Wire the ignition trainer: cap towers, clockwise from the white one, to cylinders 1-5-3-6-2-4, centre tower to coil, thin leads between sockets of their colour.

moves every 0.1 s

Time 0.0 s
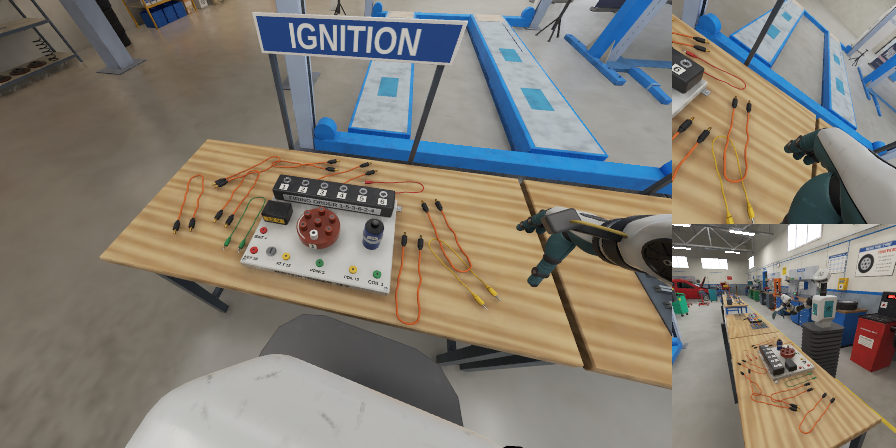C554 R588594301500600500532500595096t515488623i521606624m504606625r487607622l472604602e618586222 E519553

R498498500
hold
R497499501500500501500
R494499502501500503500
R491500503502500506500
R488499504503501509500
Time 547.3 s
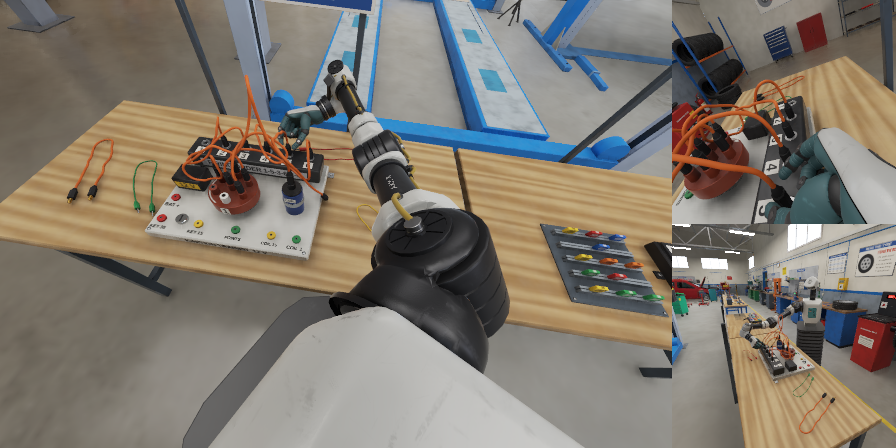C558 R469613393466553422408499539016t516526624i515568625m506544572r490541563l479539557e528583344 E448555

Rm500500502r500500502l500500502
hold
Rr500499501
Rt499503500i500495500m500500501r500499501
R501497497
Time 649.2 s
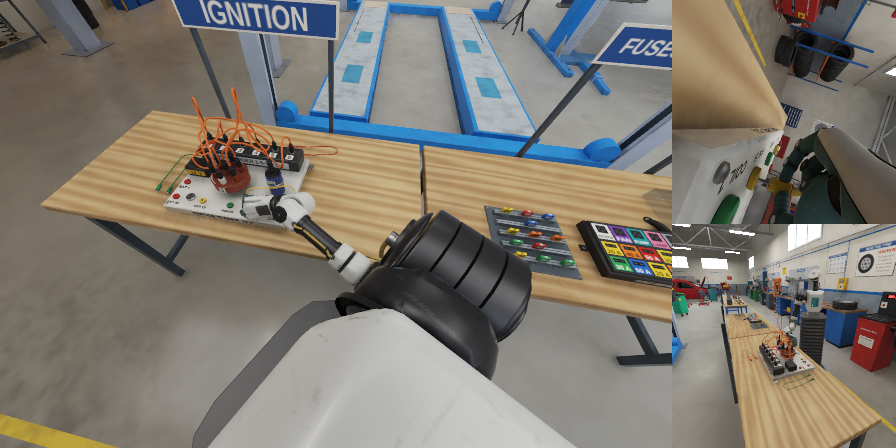C556 R429650373448539576418500443002t518533607i520556609m507545563r490543555l478542551e527630293 E450555

Rt501505496i500490493
Rt502507496i501489493
Rt502508495i502488492
Rt502510494i503487492
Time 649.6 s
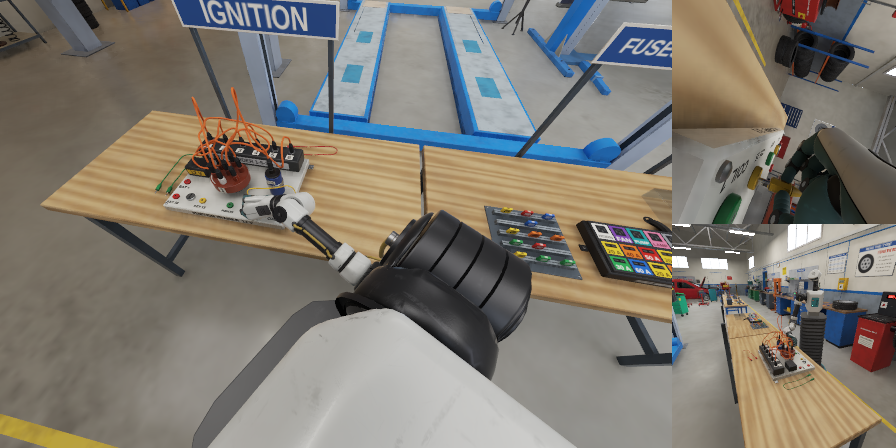C556 R429650373448539576418500443002t518534606i519556608m507545563r490543555l478542551e527630293 E450555

Rt502513493i503484490r500500501
R501501499t504522485i506477481m500500501l500499501
R504503499t505530476i508471472
R504504500
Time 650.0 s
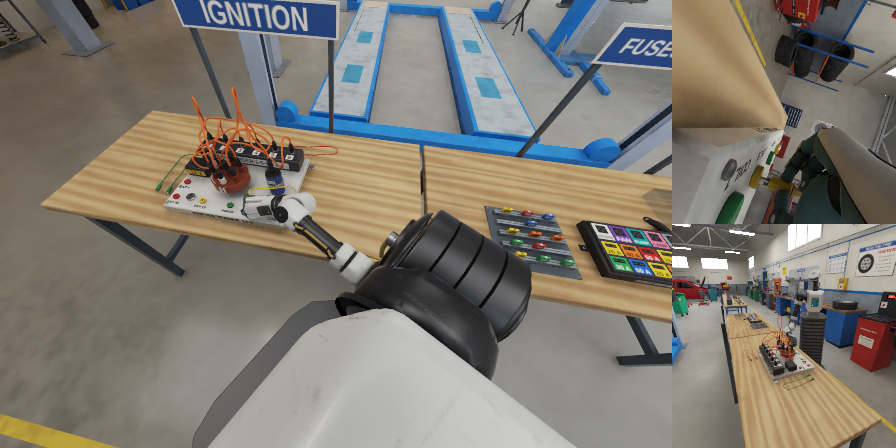C556 R430650374448539576418500443001t518535606i519556608m507545564r490543556l478541551e528629294 E450555

R503506500t505531475i508469471m500500499
R502507499t505530476l501501500
R502508498500500499500t505529477r500501499
R502507499
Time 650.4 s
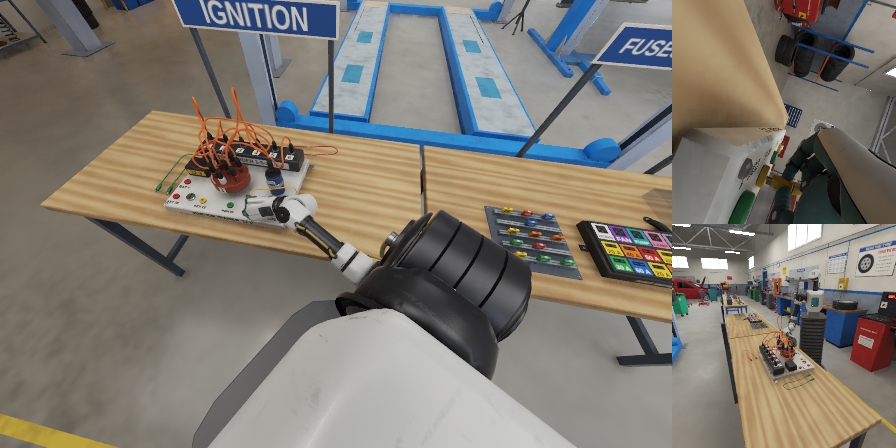C556 R430652374448538576418500443000t518537605i518558608m507545563r490543556l478542551e529629294 E450555

R503508499
R502508499i509467470
hold
hold
R503509499
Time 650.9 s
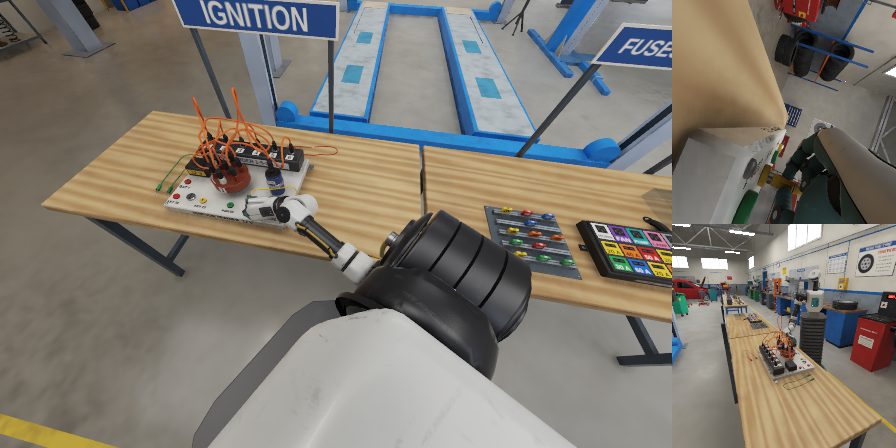C556 R431652375448538576417500444000t517538605i518558608m507545563r490543556l478542551e529629294 E450555

R503511499
R504512499
R504513499
R504514499
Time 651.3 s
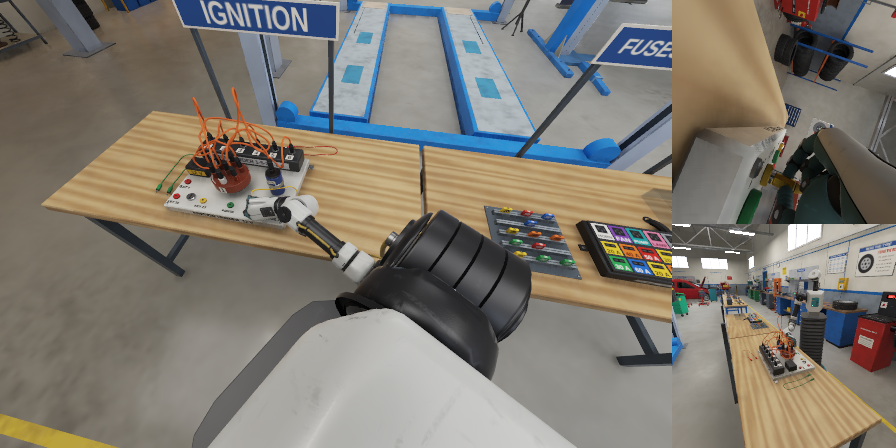C556 R431653375447538576417499444000t516539604i518560608m507545563r490543556l478542551e530629295 E450555

R504515499
hold
hold
R502504498t505520484i507470480
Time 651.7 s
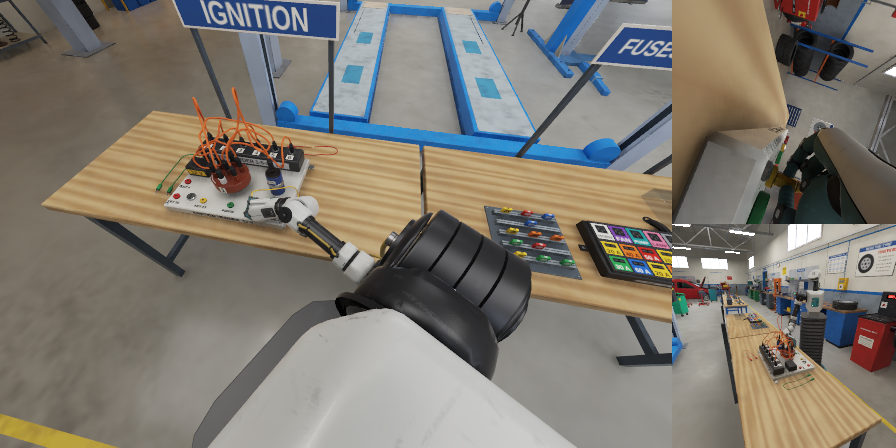C556 R431654375448538576417499444000t516540604i518561608m507545563r490543556l478542551e530629295 E450555

R500498498t502508495i502488495
R499498499t500499500i500501500
R500498499t499497500i499503500
Rt499496501i499505500
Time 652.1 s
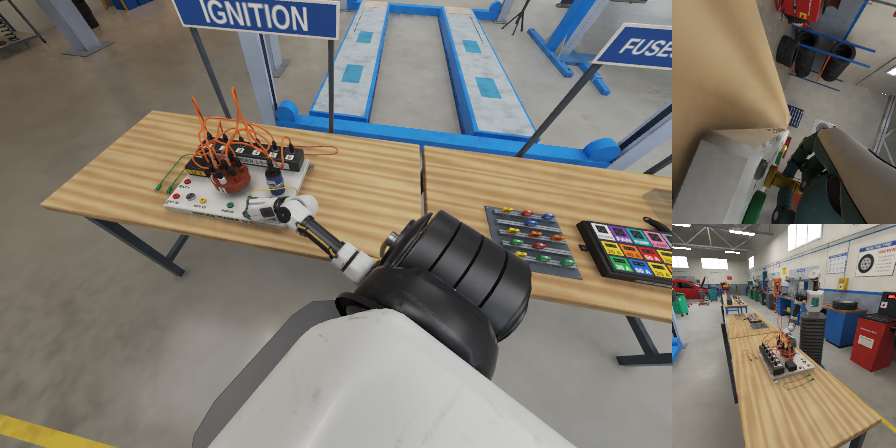C556 R431654374448539576418500443000t516538604i518562608m507545563r490543556l478542551e530629294 E450555

Rt500488502i499508499m500499505r500498503l500498503
Rt501490502i499507499m500499506r500499503l500499503
Ri500502499m500500507r500499505l501498505
R500497498t501498500i500498500m500500506r500499503l500499502
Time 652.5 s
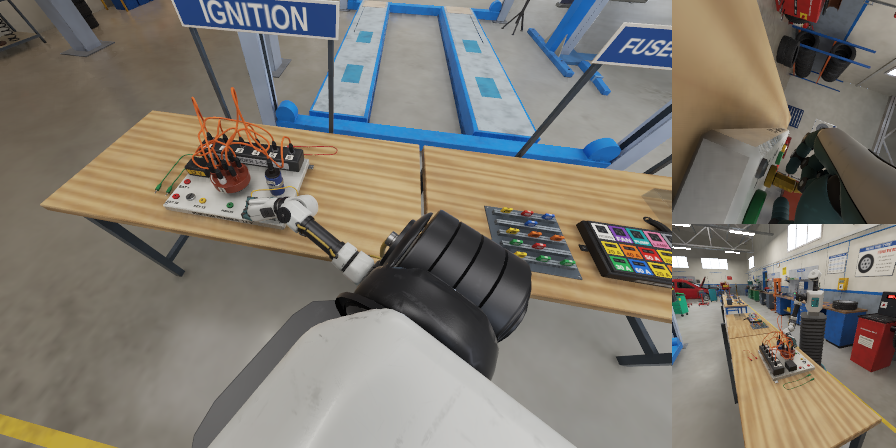C556 R431654374448539576418500443015t516527606i517570607m507544568r490542559l478541554e529629294 E450555

R503490494m500500505r500497504l500500502
R507481488m500499504r500498504l500500502
R513474483499500499500r500499504
R517471479497500498500r500500502
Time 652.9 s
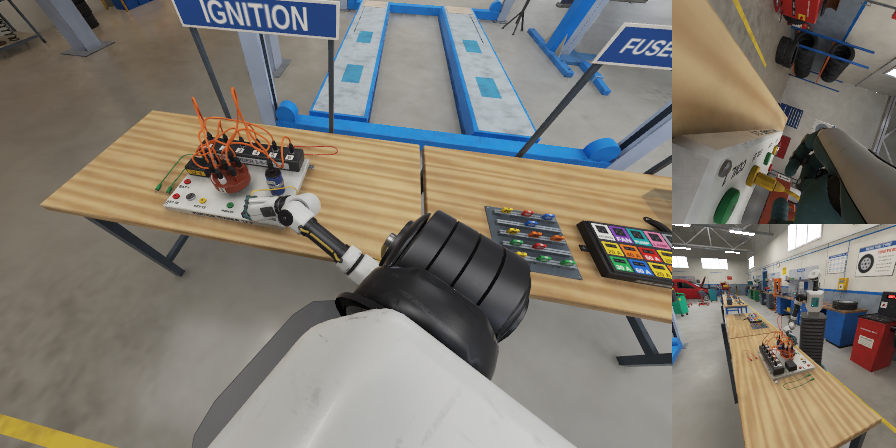C556 R433649371448539576418500443014t517526606i517567608m507544574r490540564l478540557e534630291 E450555

R519471479492500495500r500501502l500500502
R520473480486501491500
R523473481480501487500
R526474483475502485500l501499501
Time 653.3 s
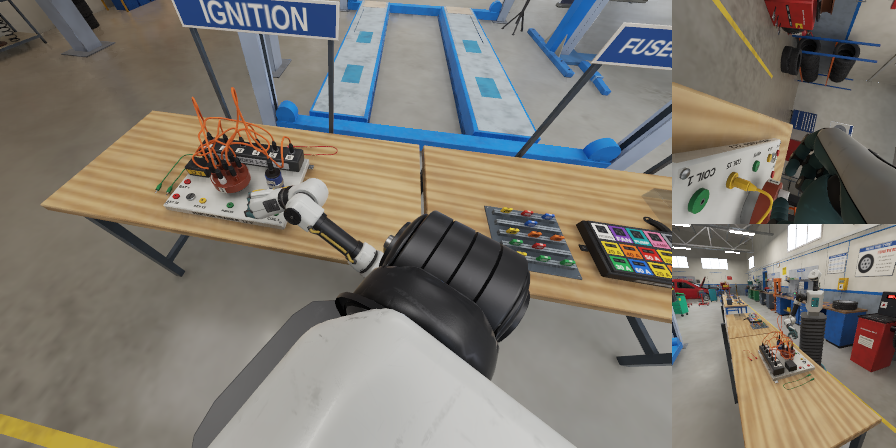C556 R442638362453555569417500444014t517527606i517567608m507543574r490540566l478540559e542627295 E450555

R530476487473502483500
R532480492472501482500
R534485498472501483500
R536488502472502483500
